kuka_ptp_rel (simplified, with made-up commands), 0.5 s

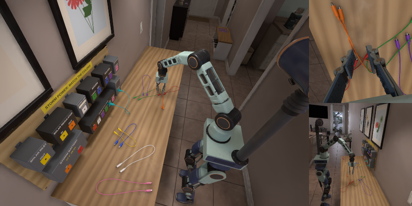R joints 32 45 -9 84 3 48 42, 479 -380 116, 0 -9 -100, 99 13 -1, 31. Torso joints 442. Base. Camera 335 625 992, 13 -69 -71, -97 -25 7

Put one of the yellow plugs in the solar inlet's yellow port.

PTP_REL {A1 -15.16, A2 -3.79, A3 -0.34, A4 8.04, A5 -18.79, A6 -0.51, A7 -12.42}
GRIP(30.9)
